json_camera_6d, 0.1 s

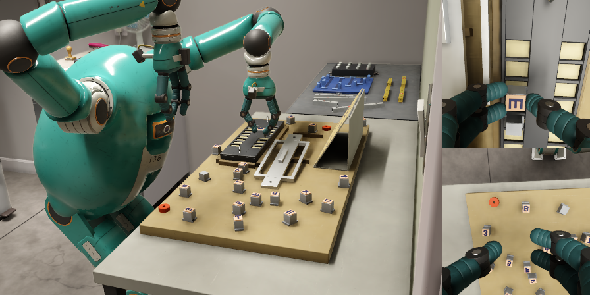R -102 -79 1068, 6 93 36, 35 -35 87, 27, tips 0 -23 145, 12 22 147, -12 22 147. L 110 -55 1386, 7 94 34, -93 -7 36, 16, tips 0 17 145, 12 -17 146, -12 -16 146. Base. Camera 539, -6 -93 -36
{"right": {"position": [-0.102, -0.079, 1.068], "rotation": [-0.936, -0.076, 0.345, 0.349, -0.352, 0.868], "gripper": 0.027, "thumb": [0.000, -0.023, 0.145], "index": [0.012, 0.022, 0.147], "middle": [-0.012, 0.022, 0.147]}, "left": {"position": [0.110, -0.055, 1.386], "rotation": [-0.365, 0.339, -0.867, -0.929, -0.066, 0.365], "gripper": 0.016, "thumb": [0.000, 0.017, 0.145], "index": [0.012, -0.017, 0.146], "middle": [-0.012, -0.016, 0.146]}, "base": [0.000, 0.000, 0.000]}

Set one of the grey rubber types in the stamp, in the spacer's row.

{"right": {"position": [-0.102, -0.079, 1.068], "rotation": [-0.935, -0.076, 0.345, 0.349, -0.352, 0.868], "gripper": 0.027, "thumb": [0.000, -0.023, 0.146], "index": [0.012, 0.022, 0.147], "middle": [-0.012, 0.022, 0.147]}, "left": {"position": [0.112, -0.047, 1.390], "rotation": [-0.364, 0.336, -0.869, -0.930, -0.082, 0.358], "gripper": 0.001, "thumb": [0.000, 0.012, 0.143], "index": [0.012, -0.014, 0.145], "middle": [-0.012, -0.013, 0.145]}, "base": [0.000, 0.000, 0.000]}
